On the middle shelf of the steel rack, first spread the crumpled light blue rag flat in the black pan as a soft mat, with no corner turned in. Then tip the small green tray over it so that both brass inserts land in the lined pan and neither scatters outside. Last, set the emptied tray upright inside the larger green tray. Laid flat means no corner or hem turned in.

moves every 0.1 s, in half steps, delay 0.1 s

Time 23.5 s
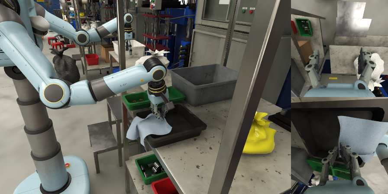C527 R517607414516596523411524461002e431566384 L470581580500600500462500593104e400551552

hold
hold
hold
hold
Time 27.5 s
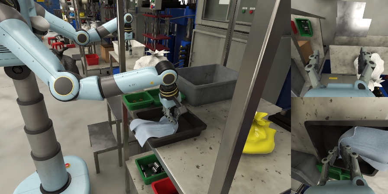C527 R529608409522595522411529465002e438562388 L470581580500600500462500593104e400551552

hold
hold
hold
hold
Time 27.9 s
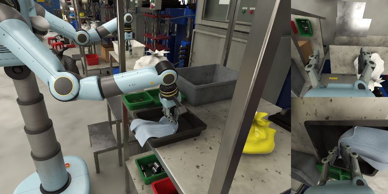C527 R529608409522595522411529465002e438562388 L470581580500600500462500593104e400551552

hold
hold
hold
R497494506500498502500
R496486517500498504500
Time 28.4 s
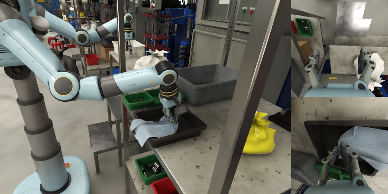C527 R529608409522595522411529465002e438562388 L470581580500600500462500593104e400551552

R494474531503496506500
R491464541503496508500
R486450538499496508500
R481438528495498509500
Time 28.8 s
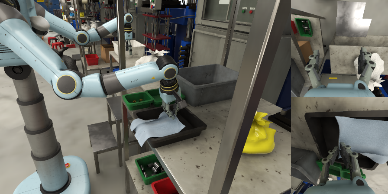C527 R528604415518595524411526463002e440561391 L470581580500600500462500593104e400551552

R475426511493500505500
R470420498492502503500
R460424485492504499500
R451430480494506497500
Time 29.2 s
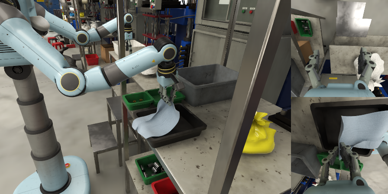C527 R524590418515597520410521462002e442559392 L470581580500600500462500593104e400551552

R441442475495506495500
R432450470497504494500
R428466466498502496500
R426480467496502500500
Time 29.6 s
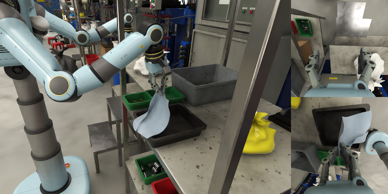C527 R513578414520597515409524465002e437560381 L470581580500600500462500593104e400551552

R424498469495502505500
R424510469491500507500
R424518469489500509500
R428524468489500511500
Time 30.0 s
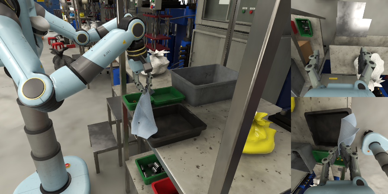C527 R499576407519598511409522465002e428557365 L470581580500600500462500593104e400551552

R438536473491500511500
R451546478491500511500
R466554486491500511500
R479554492491500509500
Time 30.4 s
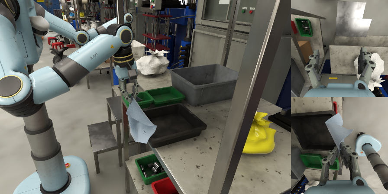C527 R486582402513599504408513464002e420553355 L470581580500600500462500593104e400551552

R488544497493500507500
R494528497
R496512498
R498504498
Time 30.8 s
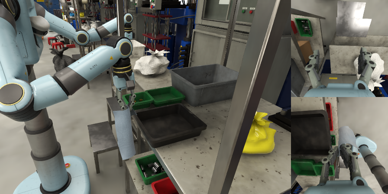C527 R483591401508600499407507463002e417559358 L470581580500600500462500593104e400551552

hold
hold
hold
hold
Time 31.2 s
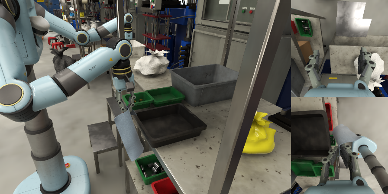C527 R483592401508600499407507463002e417559358 L470581580500600500462500593104e400551552

hold
hold
hold
hold
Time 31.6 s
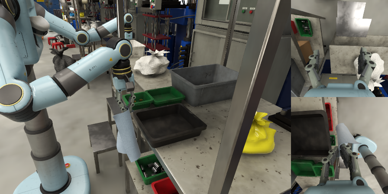C527 R483592401508600499407507463002e417559358 L470581580500600500462500593104e400551552

hold
hold
hold
hold
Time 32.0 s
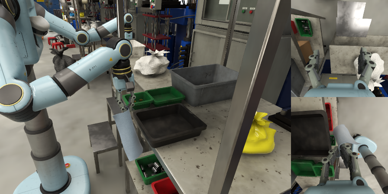C527 R483592401508600499407507463002e417559358 L470581580500600500462500593104e400551552

hold
hold
hold
hold
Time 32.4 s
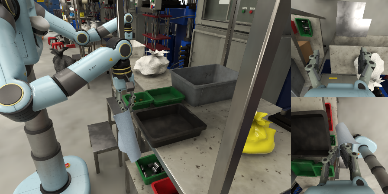C527 R483592401508600499407507463002e417559358 L470581580500600500462500593104e400551552

hold
hold
hold
hold
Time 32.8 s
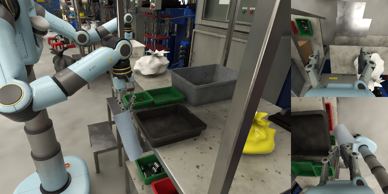C527 R483592401508600499407507463002e417559358 L470581580500600500462500593104e400551552

hold
hold
hold
hold
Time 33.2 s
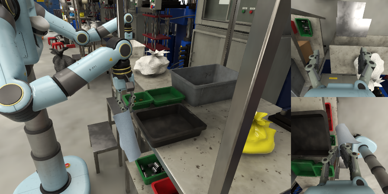C527 R483592401508600499407507463002e417559358 L470581580500600500462500593104e400551552

hold
hold
hold
hold
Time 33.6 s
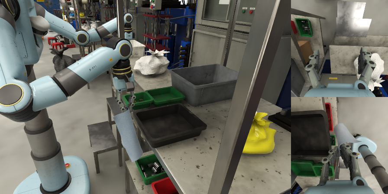C527 R483592401508600499407507463002e417559358 L470581580500600500462500593104e400551552

hold
hold
hold
hold
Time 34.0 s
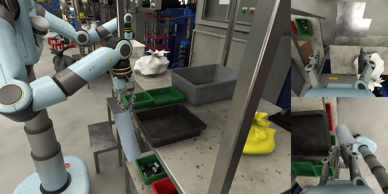C527 R483592401508600499407507463002e417559358 L470581580500600500462500593104e400551552

hold
hold
hold
hold
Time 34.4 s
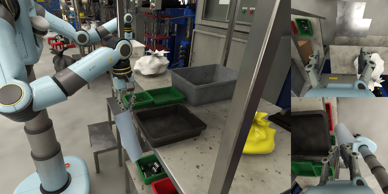C527 R483592401508600499407507463002e417559358 L470581580500600500462500593104e400551552

hold
hold
hold
hold
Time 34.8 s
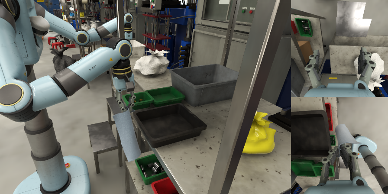C527 R483592401508600499407507463002e417559358 L470581580500600500462500593104e400551552

hold
hold
hold
hold
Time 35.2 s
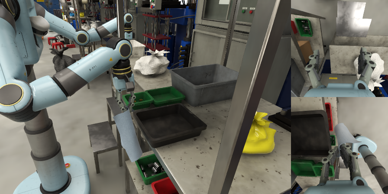C527 R483592401508600499407507463002e417559358 L470581580500600500462500593104e400551552

hold
hold
hold
hold
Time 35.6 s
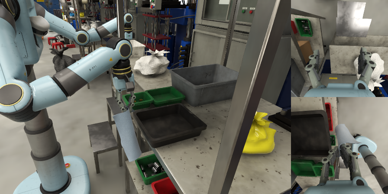C527 R483592401508600499407507463002e417559358 L470581580500600500462500593104e400551552

hold
hold
hold
hold
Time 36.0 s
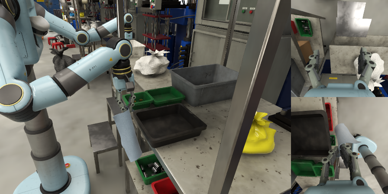C527 R483592401508600499407507463002e417559358 L470581580500600500462500593104e400551552

hold
hold
hold
hold
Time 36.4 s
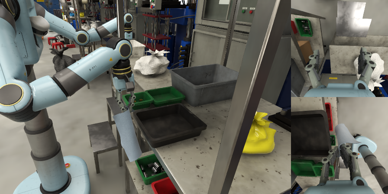C527 R483592401508600499407507463002e417559358 L470581580500600500462500593104e400551552

hold
R498498500504502503500
R494494501513502509500
R490490499526504517500
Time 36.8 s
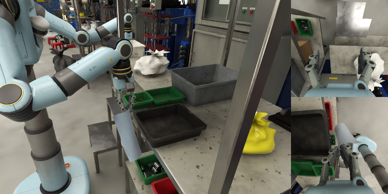C527 R483592401506600501407506464002e417558357 L470581580500600500462500593104e400551552

R484488498537506524500
R482484498546510529500
R482482498550510530500
R482480500550510530500
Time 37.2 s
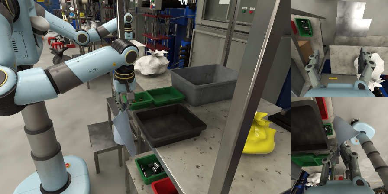C527 R480589401491596527405500470002e417547348 L470581580500600500462500593104e400551552

R482480498550510530500
R484478498550510530500
R484478498550510530500
R484478498550510528500
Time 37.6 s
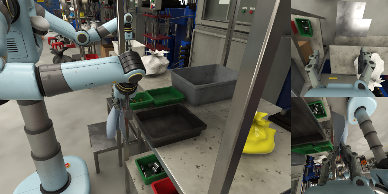C527 R477585401476578559404490475002e415538342 L470581580500600500462500593104e400551552

R486478498546510529500
R487486495527508523500
R490496497504506516500
R492508497475504507500
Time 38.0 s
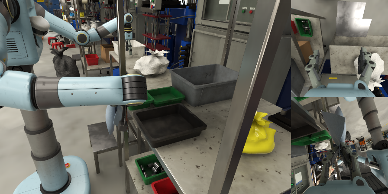C527 R475582400470556577405479477002e414540343 L470581580500600500462500593104e400551552

R496516497456502501500
R497520494447500498500
R499520494447500498500
R499518492447500498500
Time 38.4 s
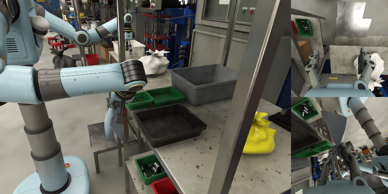C527 R474585399469575559405473486002e415538342 L470581580500600500462500593104e400551552

R499516494449500496500
R503514496454496489500
R510514499462490484500
R516514500471482477500
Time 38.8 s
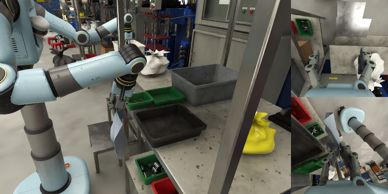C527 R474589398473591530404473493002e418545348 L470581580500600500462500593104e400551552

R521512504479476472500
R523512505482472468500
R525510505484470468500
R523510505486472469500
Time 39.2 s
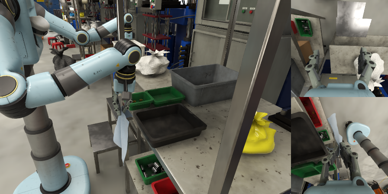C527 R478592398487598512403490479002e419552353 L470581580500600500462500593104e400551552

R519506506489476473500
R513504505492482481500
R508502503495488489500
hold
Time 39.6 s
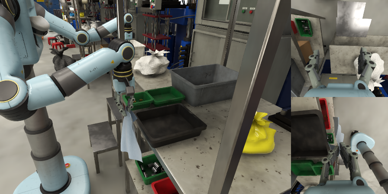C527 R482593399502600504406503465002e417556355 L470581580500600500462500593104e400551552

hold
hold
hold
hold
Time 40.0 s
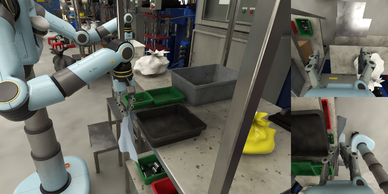C527 R482593399503600503407504464002e417556355 L470581580500600500462500593104e400551552

hold
hold
hold
hold
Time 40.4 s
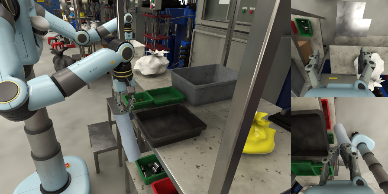C527 R482593399503600503407504464002e417556355 L470581580500600500462500593104e400551552

hold
hold
hold
hold
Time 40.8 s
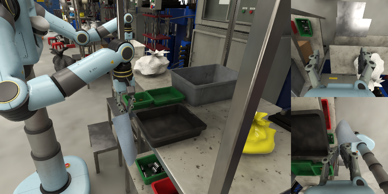C527 R482593399503600503407504464002e417556355 L470581580500600500462500593104e400551552

hold
hold
hold
hold
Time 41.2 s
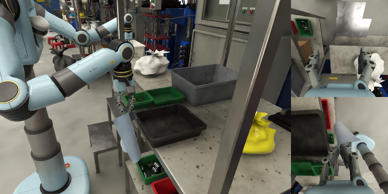C527 R482593399503600503407504464002e417556355 L470581580500600500462500593104e400551552

hold
hold
hold
hold
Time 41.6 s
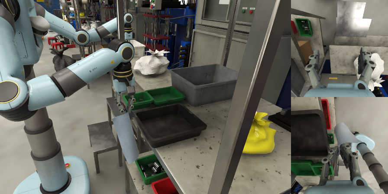C527 R482593399503600503407504464002e417556355 L470581580500600500462500593104e400551552

hold
hold
hold
hold
